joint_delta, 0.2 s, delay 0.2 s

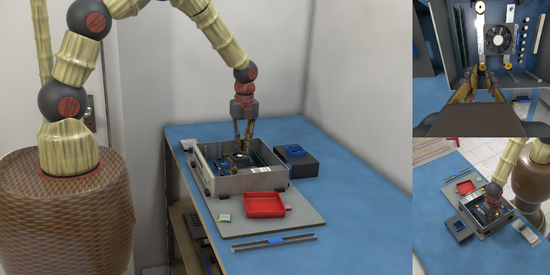R joints -19 24 31 85 0 40 107, 598 198 60, 0 0 -100, -100 -4 0, 20. Torso joints 250. Camera 184 -1145 686, 19 90 -39, 98 -20 1

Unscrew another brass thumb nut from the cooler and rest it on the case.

R520482509522505489476501
